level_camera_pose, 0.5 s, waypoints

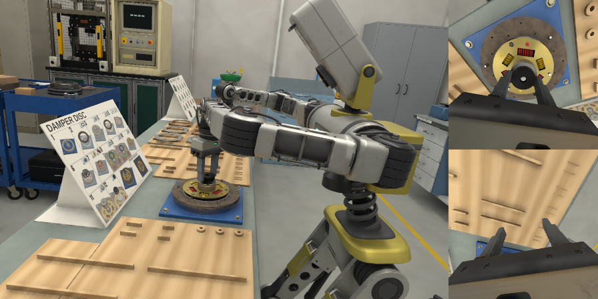R 15 353 1185, 0 100 0, 90 0 44, 77. L -23 371 906, 0 100 0, -64 0 -77, 48. Base. Camera 457, 2 30 95, 100 -8 0
R504588546500600500590500544077 L494593477500600500436500423048 B500500500

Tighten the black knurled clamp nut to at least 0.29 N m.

L494593476500600500434500425062
